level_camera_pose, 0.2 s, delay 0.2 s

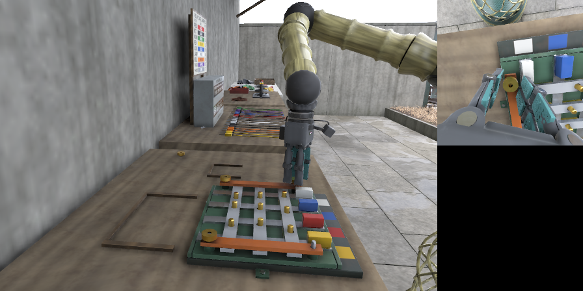R 210 299 813, 0 100 1, -51 0 -86, 38. Base. Camera 373, 0 26 97, 100 -1 0
R552575453500600501449500414038 B500500500

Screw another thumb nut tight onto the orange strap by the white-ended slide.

R552575453500600501529501404038
